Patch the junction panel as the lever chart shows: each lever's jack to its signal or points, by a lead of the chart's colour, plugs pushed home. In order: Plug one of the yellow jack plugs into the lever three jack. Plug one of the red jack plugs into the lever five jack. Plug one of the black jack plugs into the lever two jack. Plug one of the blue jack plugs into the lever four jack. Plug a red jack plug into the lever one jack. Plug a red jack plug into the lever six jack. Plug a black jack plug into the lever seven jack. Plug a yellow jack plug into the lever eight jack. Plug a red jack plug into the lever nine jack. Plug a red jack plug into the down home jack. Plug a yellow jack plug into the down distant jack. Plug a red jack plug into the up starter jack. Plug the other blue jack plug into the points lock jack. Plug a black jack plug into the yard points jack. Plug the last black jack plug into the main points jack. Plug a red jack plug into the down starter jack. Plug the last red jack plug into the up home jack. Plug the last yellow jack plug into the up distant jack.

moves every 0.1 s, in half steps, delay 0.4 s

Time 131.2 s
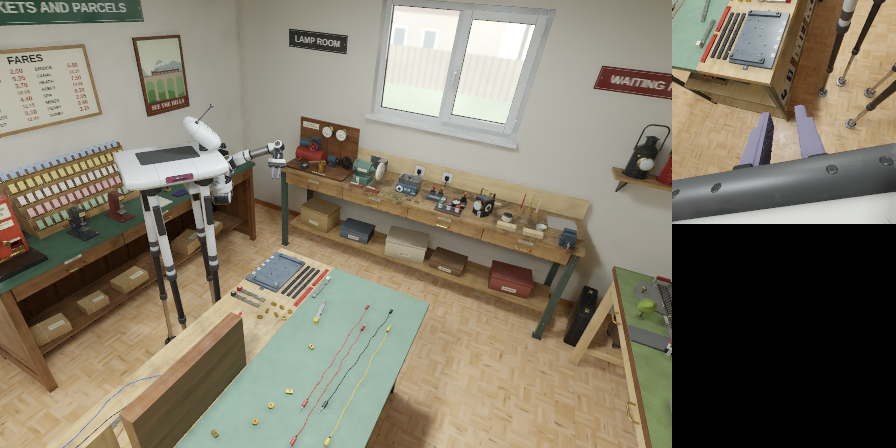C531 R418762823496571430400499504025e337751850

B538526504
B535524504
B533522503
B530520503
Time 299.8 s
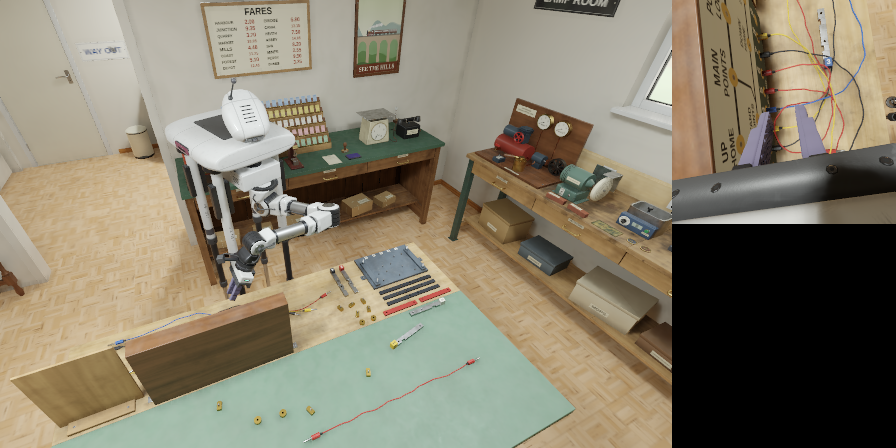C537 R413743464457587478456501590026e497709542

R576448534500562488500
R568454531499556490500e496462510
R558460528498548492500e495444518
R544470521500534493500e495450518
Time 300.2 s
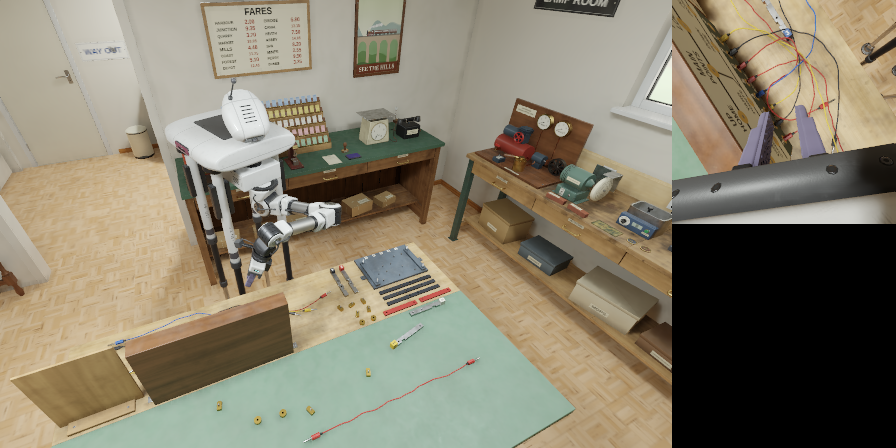C537 R429732471458591499499501600026e498709544

R526482512500522496500e495468511
R512492503
hold
hold
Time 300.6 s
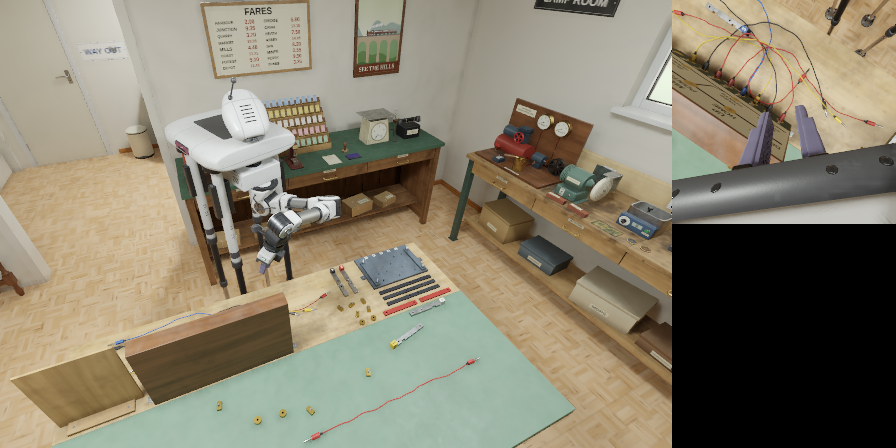C537 R441723477465593511533501594026e498701546

hold
B500502502
B500506510
B500513520
B499520531
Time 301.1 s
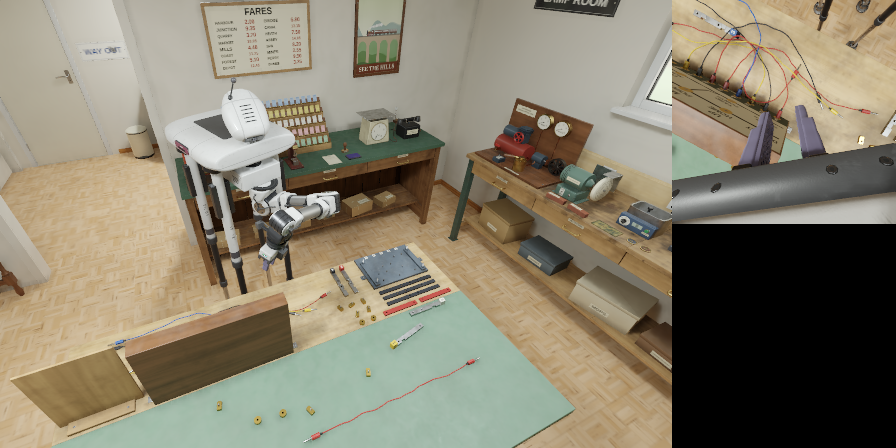C537 R445720479468594514542500591026e497697548

B499526541
B499531549
B498535556
B498538561
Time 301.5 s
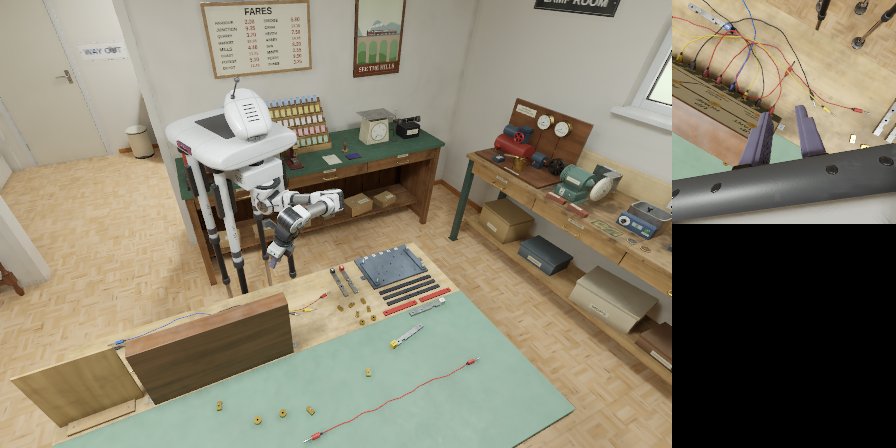C537 R453721483468594513539500592026e501697552

B497541565
B497542566
B497541566
B498539564
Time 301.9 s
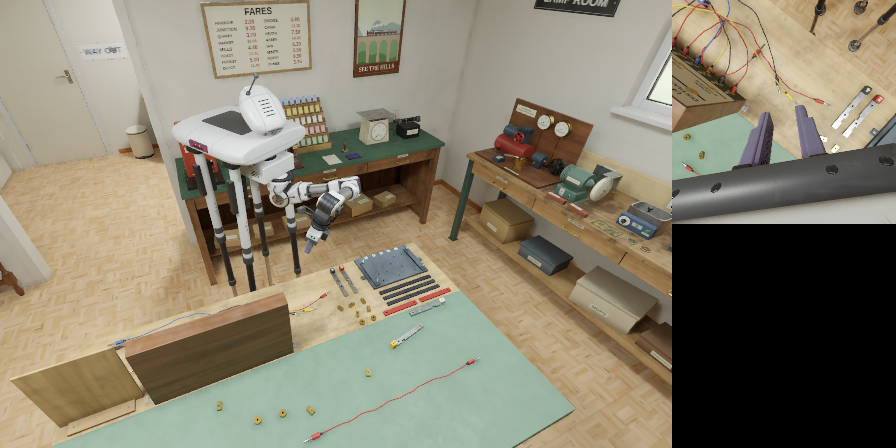C537 R484721506466594508525500597026e519697579

B498537559
B498534553
B499529546
B499523538
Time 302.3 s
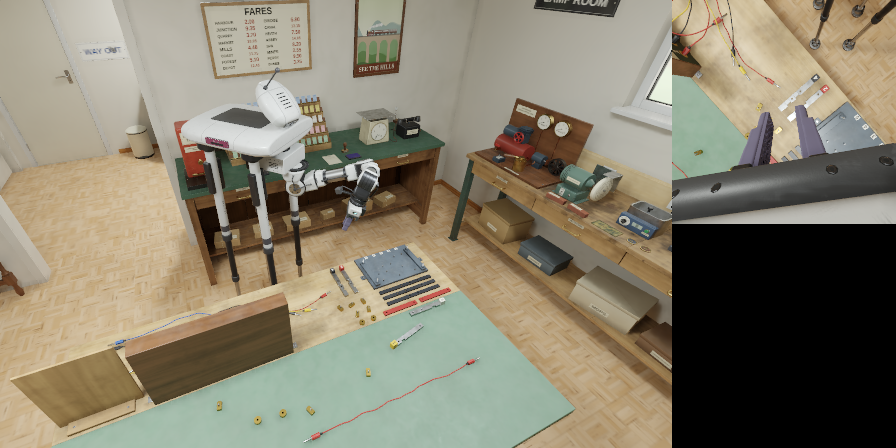C537 R514721538465594502508501600026e538697621

B499517528
B500511517
hold
B504503501
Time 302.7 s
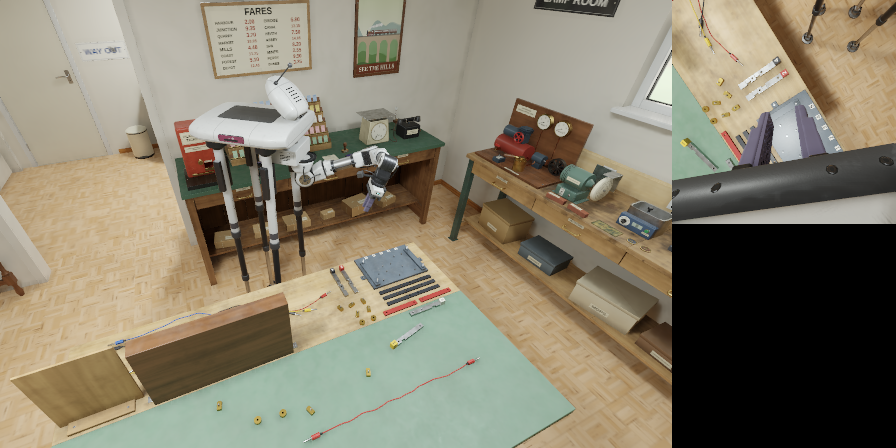C537 R539720575465594496490501600026e548697657

B510506500
B517512500
B524517500
R503502503 B530521500
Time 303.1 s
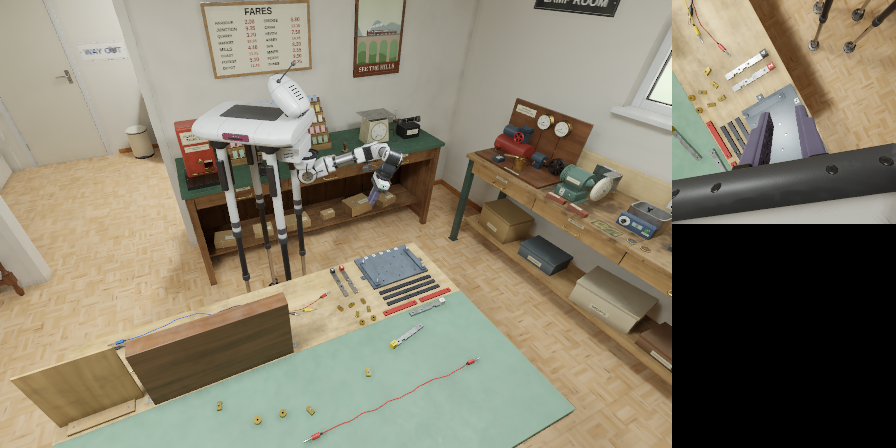C537 R544720584466594494486501599026e550697671

B536525500
B542529500
B547532500
B550534500
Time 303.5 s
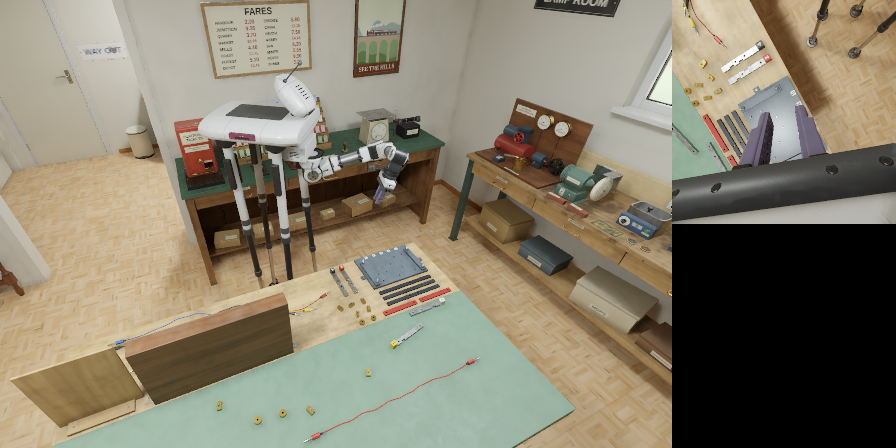C537 R552720588466594495486500599026e557697673

B553536500
B556539500
B559541500
B560541501
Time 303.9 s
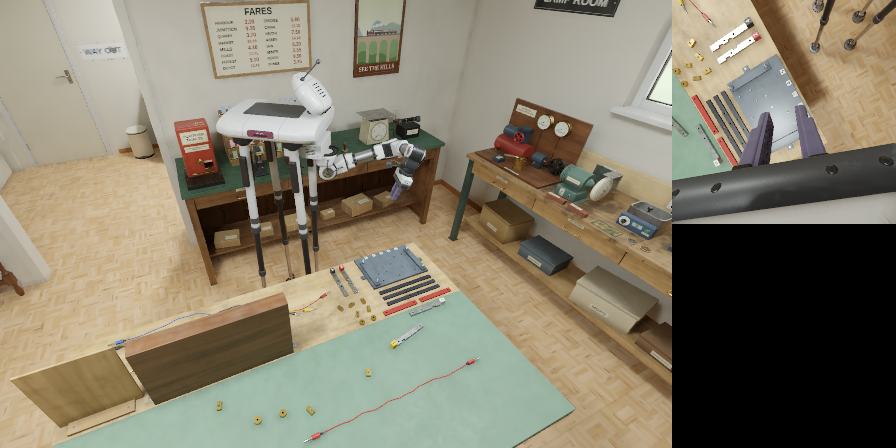C537 R573721596466594495486500599026e576697681

B560541501
B560541500
B559540499
B557539500
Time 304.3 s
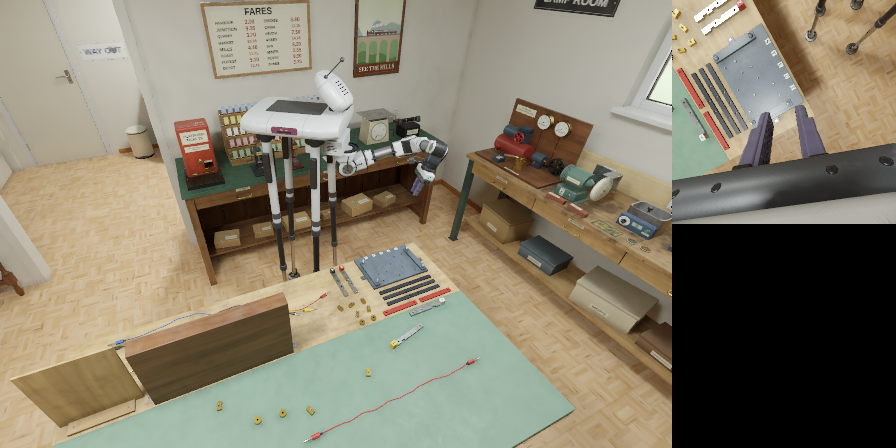C537 R600721607466594495486500599026e603697692

B554537500
B551535500
B547532500
B542529500
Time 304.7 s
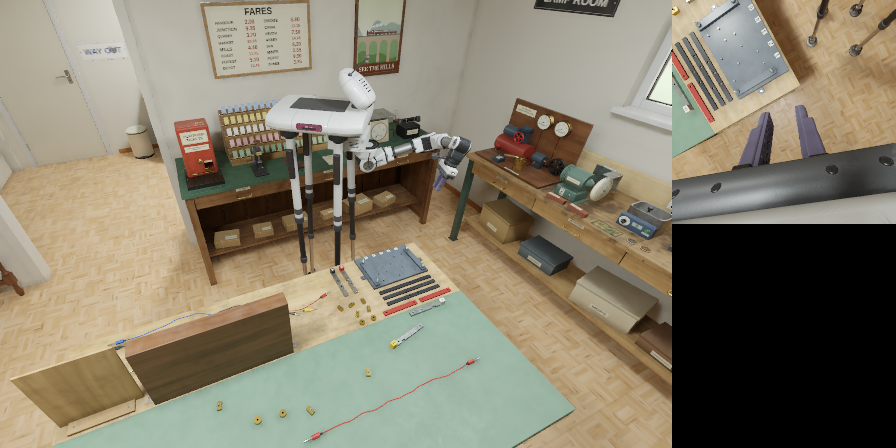C537 R629721618466594495486500599026e631697703

B536525500
B530521500
B525517500
B518512500
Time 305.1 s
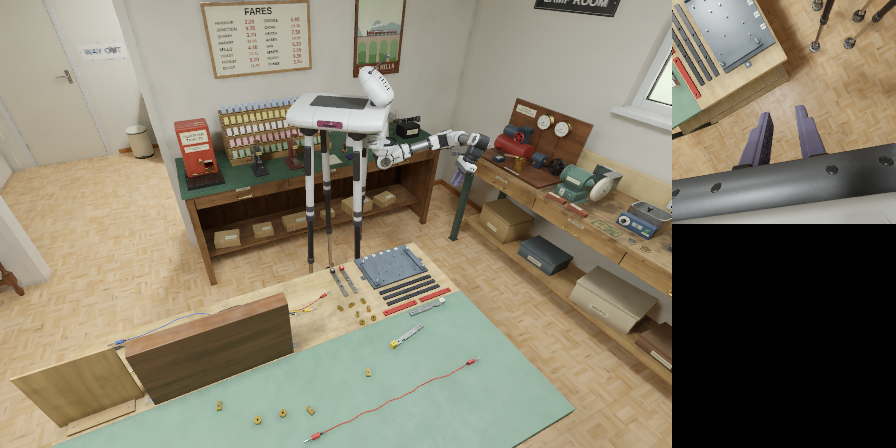C537 R653721628466594495486500599026e656697713

B511507500
B505503500
B503502499
B503503496
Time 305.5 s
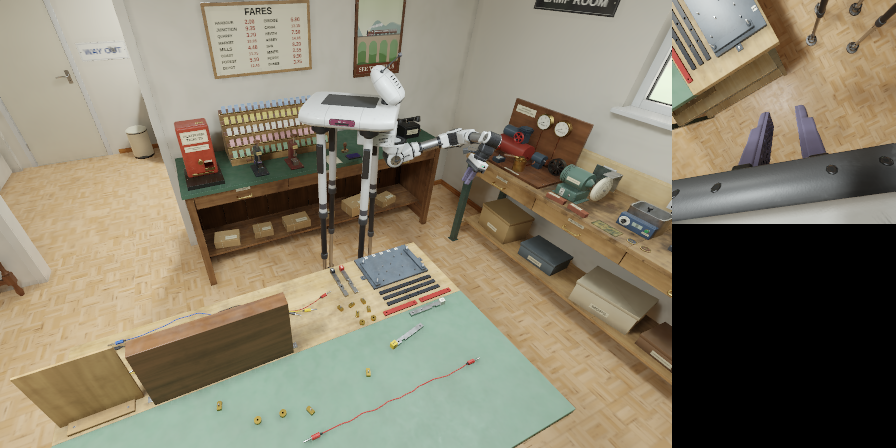C537 R666721634466594495486500599026e671697719

B506505492
B510508489
B514510486
B516512483
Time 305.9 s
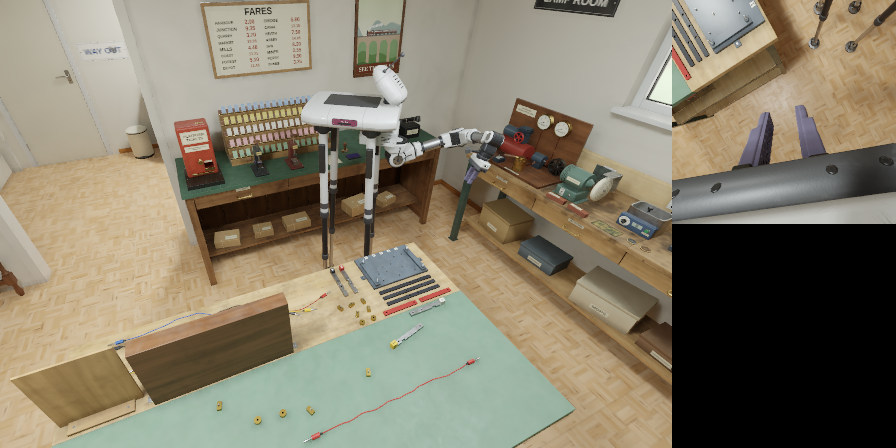C537 R668721634466594495486500599026e675697721

B519514480
B521516476
B524518473
B527520470
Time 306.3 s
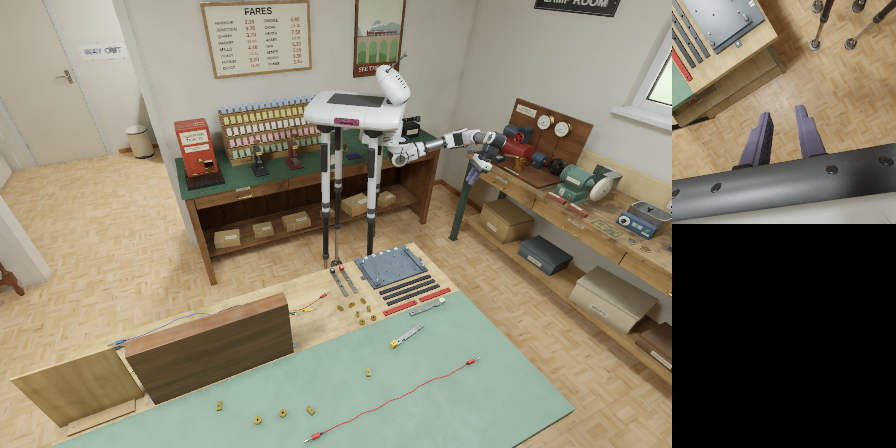C537 R670721632466594496489500599026e679697718

B530522468
B532524465
B534525462
B537527459
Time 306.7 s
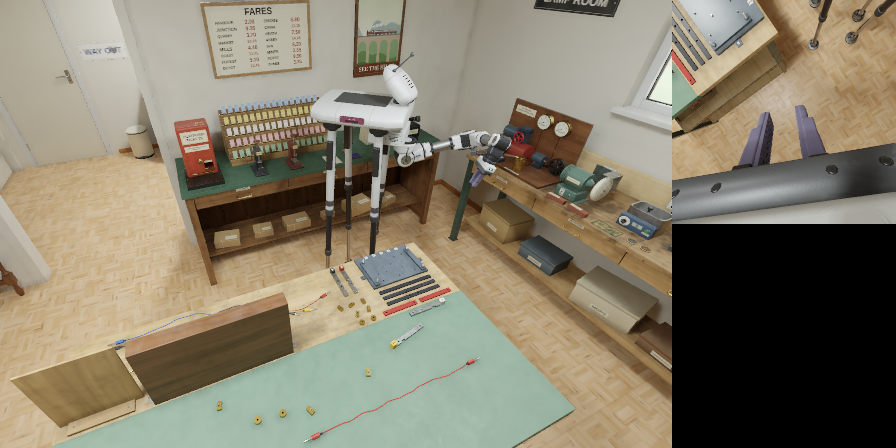C537 R674721627465594499497500600026e688697713

B539528457
B542530454
B544532452
B546533449
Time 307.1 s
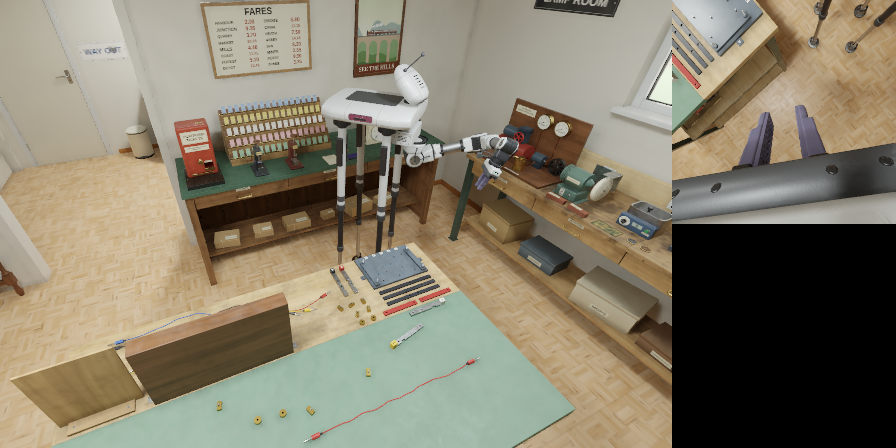C537 R677721620465594502506500600026e701697703

B548534447
B550535445
B552537444
B554538442
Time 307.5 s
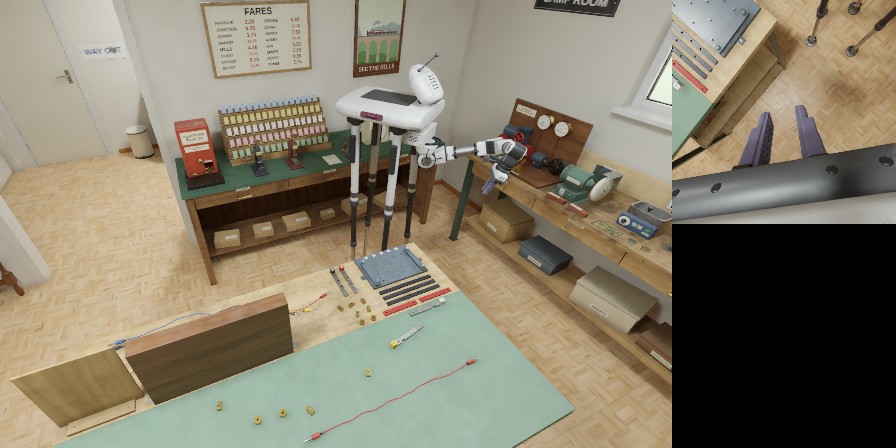C537 R682721608466594507521500598026e716697689

B556539440
B557540438
B558540437
B559541436
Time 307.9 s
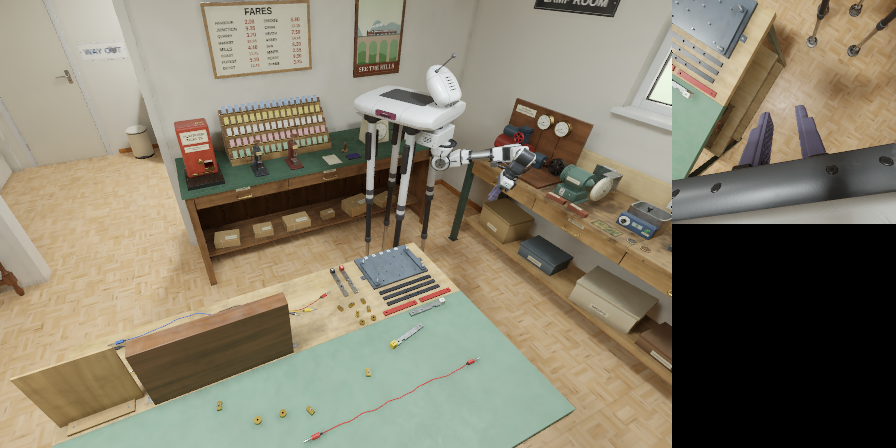C537 R685721594468594512537500593026e731697669

B560542435
B561543434
B562543433
B563543432
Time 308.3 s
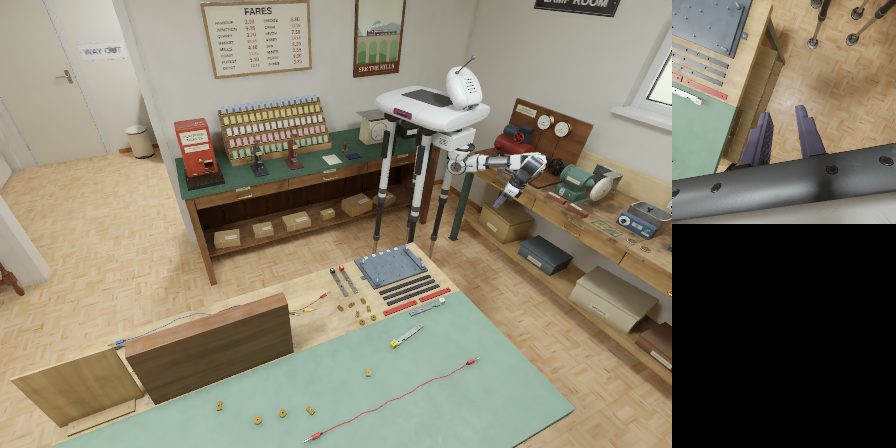C537 R685721578470594518553500585026e744697644

B563543431
B564543431
B564544432
B564544432
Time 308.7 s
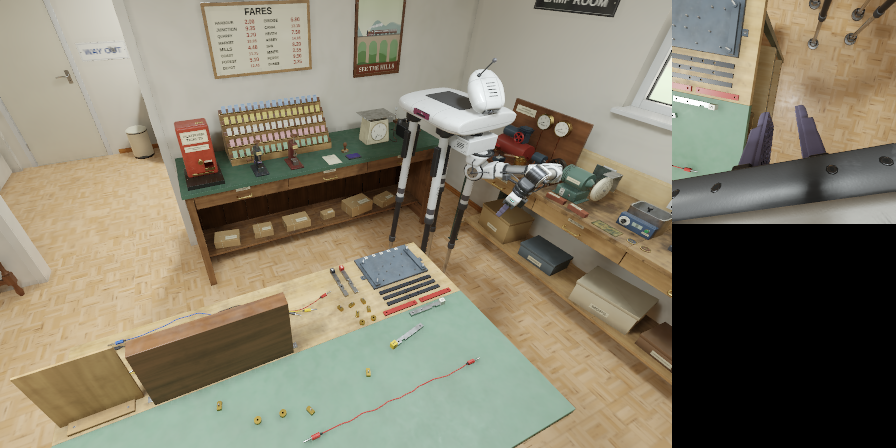C537 R683721562475594524569500573026e753697614

B563544431
B563544431
R498500500 B563543432
B562543433
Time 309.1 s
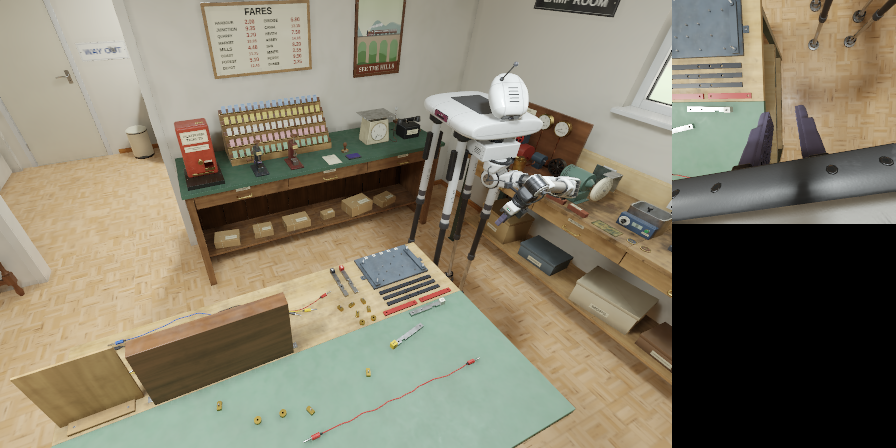C537 R677721545480594528582500557026e756697583

B561542433
B561542434
B560542435
B559541437
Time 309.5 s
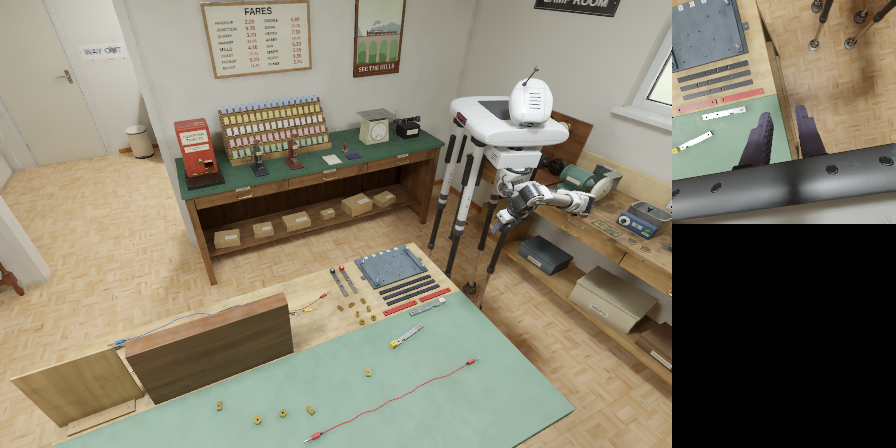C537 R669720532485594531591500542026e753697551

B557540438
B556539439
B554538441
B553537443
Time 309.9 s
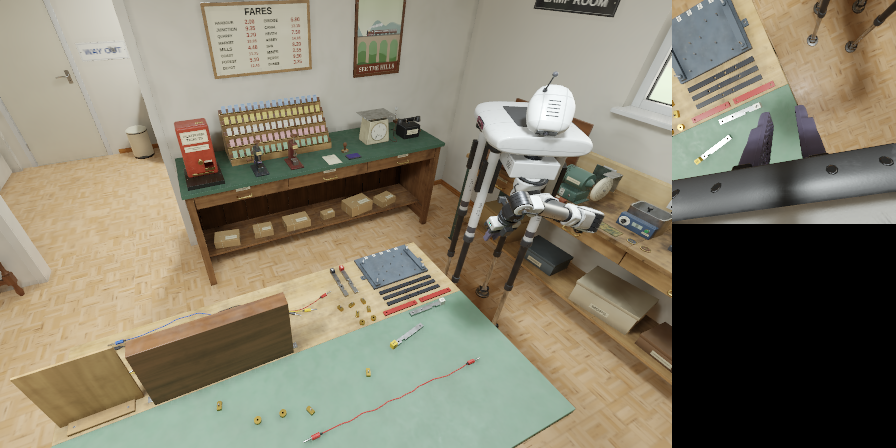C537 R656721519492594534598500521026e744697522

B551536444
B549535446
B547534449
B545532451
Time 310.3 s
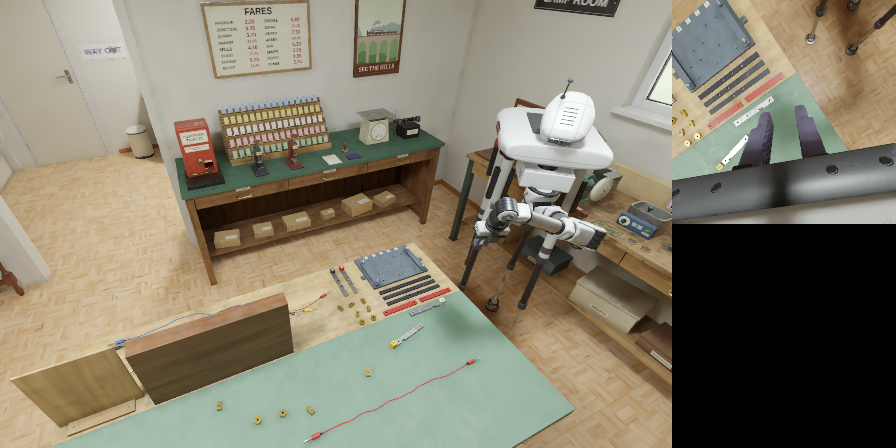C537 R643721510498594535600500503026e730697497

B543531453
B540529455
B538528458
B536526461
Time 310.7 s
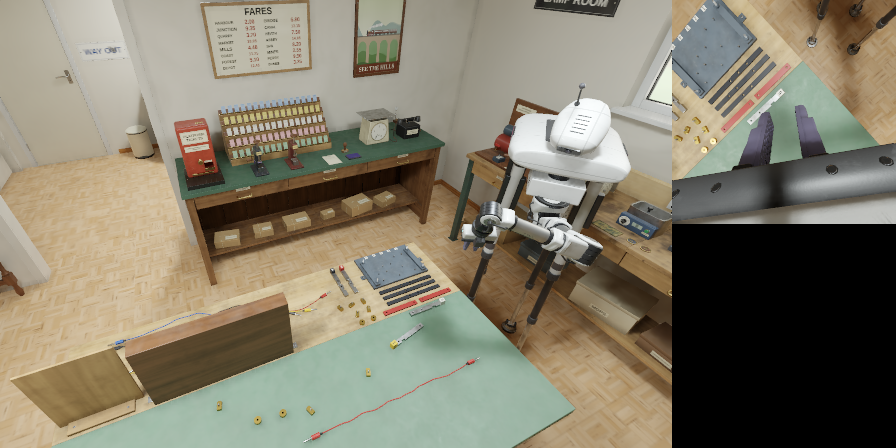C537 R631721504504594534599500488026e715697478

B533525463
B531523466
B528521469
B525518472
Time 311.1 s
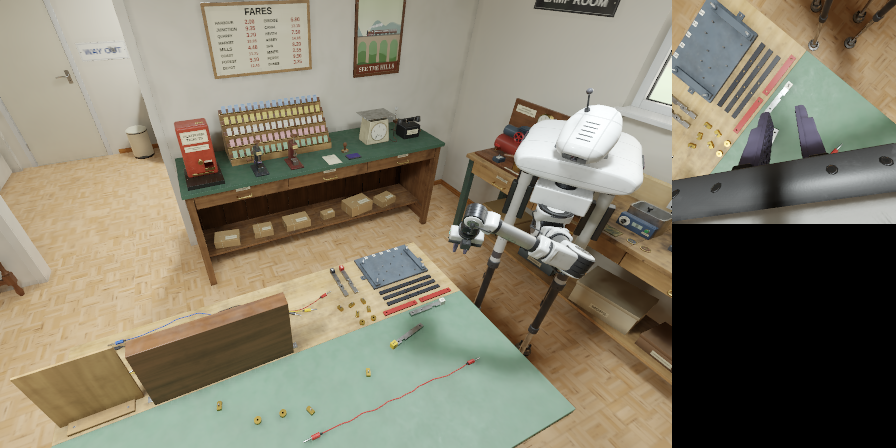C537 R621721501508594534597500475026e700697463

B522516475
B520515478
B517513481
B514511484
